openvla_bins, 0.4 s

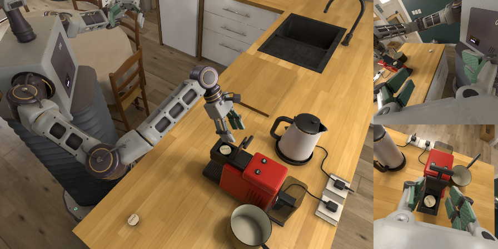R 165 26 885, 48 78 41, -58 63 -52, 59. L -259 -422 1036, -9 99 -13, -99 -8 8, 112. Camera 1041, 0 -64 -77

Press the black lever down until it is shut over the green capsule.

129 124 123 128 128 128 135 128 128 128 128 128 128 255
